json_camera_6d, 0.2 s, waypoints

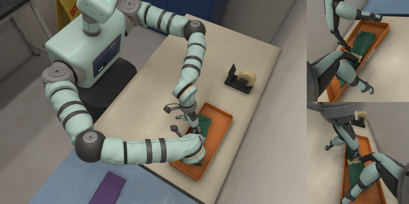R 134 158 857, -33 31 89, 88 -25 41, 81, tips 10 -25 96, 18 94 102, 3 97 104. L 136 101 924, -20 36 91, -70 -70 12, 81, tips 13 10 103, 18 -83 105, 3 -87 106. Base. Camera 883, -1 -52 -85
{"right": {"position": [0.134, 0.158, 0.857], "rotation": [-0.348, -0.917, 0.194, 0.879, -0.247, 0.408], "gripper": 0.081, "thumb": [0.010, -0.025, 0.096], "index": [0.018, 0.094, 0.102], "middle": [0.003, 0.097, 0.104]}, "left": {"position": [0.136, 0.101, 0.924], "rotation": [-0.683, 0.617, -0.392, -0.702, -0.702, 0.118], "gripper": 0.081, "thumb": [0.013, 0.010, 0.103], "index": [0.018, -0.083, 0.105], "middle": [0.003, -0.087, 0.106]}, "base": [0.000, 0.000, 0.000]}

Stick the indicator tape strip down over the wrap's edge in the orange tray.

{"right": {"position": [0.141, 0.150, 0.864], "rotation": [-0.371, -0.910, 0.187, 0.868, -0.268, 0.419], "gripper": 0.081, "thumb": [0.010, -0.025, 0.096], "index": [0.018, 0.095, 0.102], "middle": [0.003, 0.097, 0.104]}, "left": {"position": [0.135, 0.101, 0.926], "rotation": [-0.683, 0.616, -0.392, -0.700, -0.706, 0.109], "gripper": 0.080, "thumb": [0.013, 0.010, 0.103], "index": [0.018, -0.079, 0.106], "middle": [0.003, -0.085, 0.107]}, "base": [0.000, 0.000, 0.000]}
